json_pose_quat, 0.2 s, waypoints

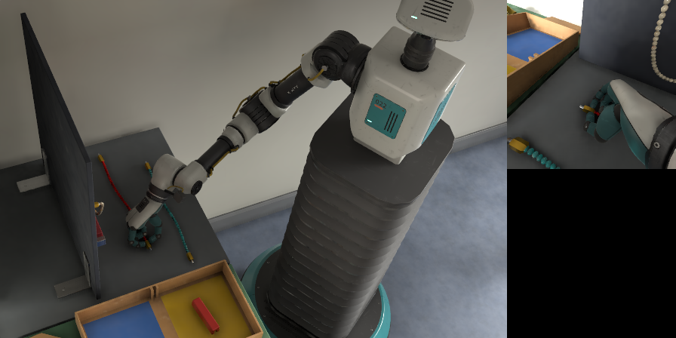R 476 -399 3, 18 37 -91, 89 -45 0, 2, tips 17 33 107, 19 57 108, 7 44 66, -9 40 59, -21 40 54. Base. Camera 1317 264 1681, -58 -27 -77, -56 82 13
{"arm": {"position": [0.476, -0.399, 0.003], "rotation": [0.111, -0.833, -0.512, -0.178], "gripper": 0.002, "thumb": [0.017, 0.033, 0.107], "index": [0.019, 0.057, 0.108], "middle": [0.007, 0.044, 0.066], "ring": [-0.009, 0.040, 0.059], "little": [-0.021, 0.040, 0.054]}, "base": [0.000, 0.000, 0.000]}

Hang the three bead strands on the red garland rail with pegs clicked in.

{"arm": {"position": [0.480, -0.402, 0.035], "rotation": [0.110, -0.831, -0.517, -0.173], "gripper": 0.000, "thumb": [0.018, 0.038, 0.104], "index": [0.020, 0.052, 0.105], "middle": [0.007, 0.045, 0.063], "ring": [-0.010, 0.041, 0.057], "little": [-0.021, 0.041, 0.053]}}
